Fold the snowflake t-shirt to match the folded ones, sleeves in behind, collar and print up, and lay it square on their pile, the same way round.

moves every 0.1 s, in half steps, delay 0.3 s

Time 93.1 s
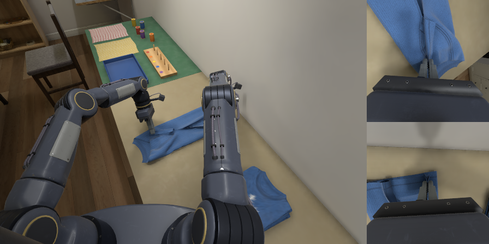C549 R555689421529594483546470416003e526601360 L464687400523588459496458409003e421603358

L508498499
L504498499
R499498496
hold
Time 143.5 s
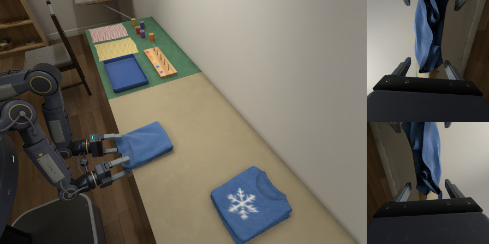C549 R441691360581520555519402508088e370611358 L428691389594521528481598492083e381604394

hold
hold
R499498498500500500466
hold
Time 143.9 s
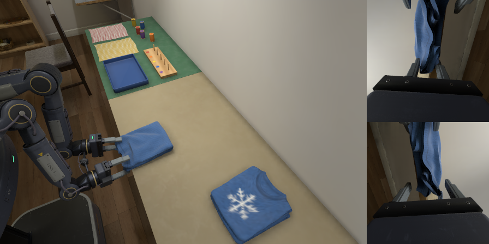C549 R441691361581520555519402508088e369610358 L428691389594521528481598491040e381604394

hold
hold
R497498499500500500490 L499498498500500500490
R497498499500500500490 L499498498500500500490
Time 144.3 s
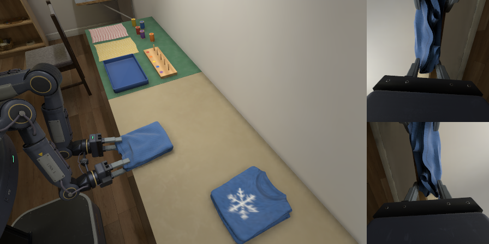C549 R441691361581521555519402509048e370610358 L428691389594521528481598491040e381604394

R499498498500500500490 L497498499500500500490
R499498498500500500490
R499498498500500500490
R498500501500500500490 L500498500500500500490
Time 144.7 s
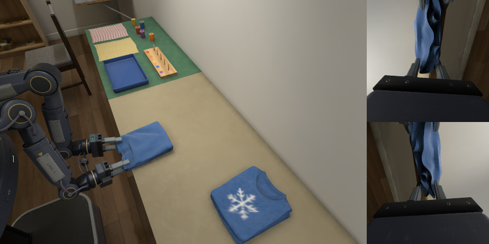C549 R441691361581521555519402509030e369610358 L428691389594521528481598491040e381604394

R500500500500500500492 L500498500500500500490
R499500498500500500494 L499498498500500500490
hold
L499500498500500500490
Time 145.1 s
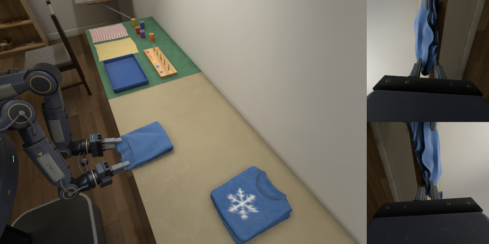C549 R441691361581521555519402509011e369610358 L428691389594521528481598491030e381604394

L499500498500500500490
L497498499500500500491
R497498499 L497498499500500500495
L499498498500500500495
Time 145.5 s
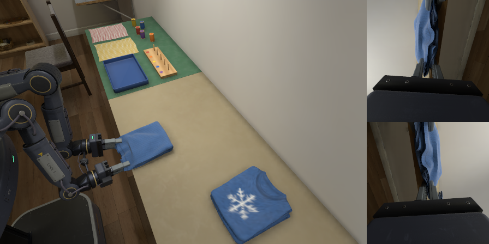C549 R441691361581521555519402509007e370610358 L428691389594521528481598491019e381604394

Le497504510
hold
L498500501
hold
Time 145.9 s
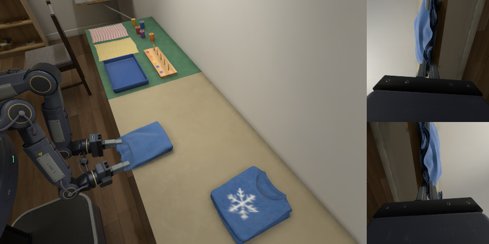C549 R441691361581521555519402509007e369610358 L428691389594521528481598491007e381604394

hold
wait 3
R499492498499500503500 L499490498499500503500
R500484500496500506500 L499482498496500506500
R500478500495500509500 L500478500495500509500
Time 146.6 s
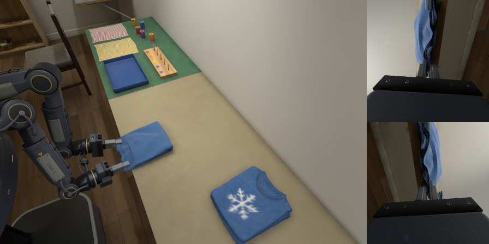C549 R441691361581521555519402509007e370610358 L428691389594521528481598491007e380604395

R500476500496500510500 L502476499496500510500
R500476500496500512500 L502474499496500510500
R502472499494500513500 L502472499496500512500
R502472499494500511500 L503472501494500513500
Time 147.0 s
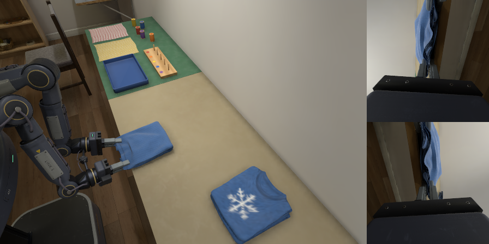C549 R441688361580525554523403511007e369605358 L428688389593525527477597489007e380599396

R502472499494500513500 L504472500494500513500
R504472500493500516500 L504472500494500513500
R507470501493500516500 L507470501493500516500
R508470503493500516500 L508468503491500516500
